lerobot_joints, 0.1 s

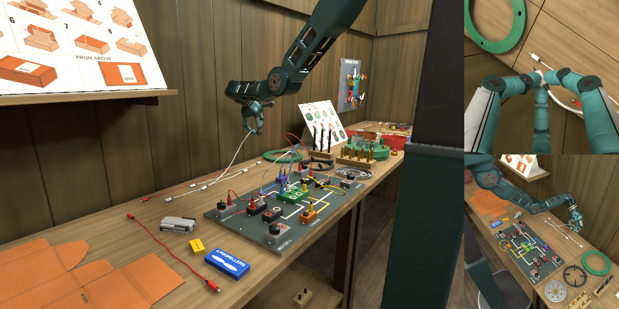R joints 8 37 55 -59 -84 -96, 571 -212 179, 0 -34 -94, 0 94 -34, 6, tips 0 -9 149, 11 6 150, -10 6 150. Torso joints 796. Base. Camera -172 689 396, 69 -68 -27, -71 -71 -3
{"j1.pos": 7.8, "j2.pos": 36.9, "j3.pos": 55.0, "j4.pos": -59.3, "j5.pos": -84.1, "j6.pos": -95.8, "grip.pos": 4, "thumb_x.pos": 0.0, "thumb_y.pos": -9.5, "thumb_z.pos": 149.3, "index_x.pos": 11.1, "index_y.pos": 6.4, "index_z.pos": 150.1, "middle_x.pos": -9.9, "middle_y.pos": 5.7, "middle_z.pos": 150.3, "t1.pos": 795.5, "forward.pos": 0.0, "left.pos": 0.0, "turn_left.pos": 0.0}

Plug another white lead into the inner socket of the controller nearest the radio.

{"j1.pos": 7.8, "j2.pos": 36.8, "j3.pos": 55.4, "j4.pos": -59.2, "j5.pos": -84.3, "j6.pos": -96.0, "grip.pos": 19, "thumb_x.pos": 0.0, "thumb_y.pos": 11.5, "thumb_z.pos": 135.3, "index_x.pos": -24.4, "index_y.pos": -11.6, "index_z.pos": 118.6, "middle_x.pos": 25.6, "middle_y.pos": -11.8, "middle_z.pos": 117.8, "t1.pos": 795.3, "forward.pos": -0.2, "left.pos": 0.0, "turn_left.pos": 0.0}
